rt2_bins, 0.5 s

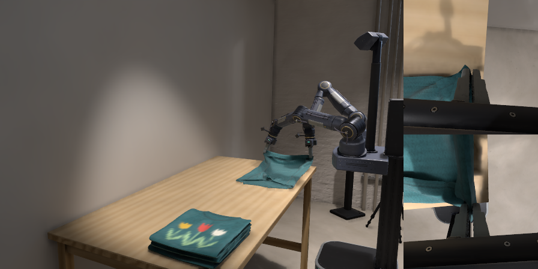R 341 -123 82, -11 1 -99, -1 -100 -1, 6. L 674 -125 84, 40 0 -92, 0 -100 0, 4. Base. Camera -94 2294 604, 47 -87 -16, -88 -47 0

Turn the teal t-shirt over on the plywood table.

0 128 102 90 128 128 128 242 130 101 91 128 128 128 243 128 128 128
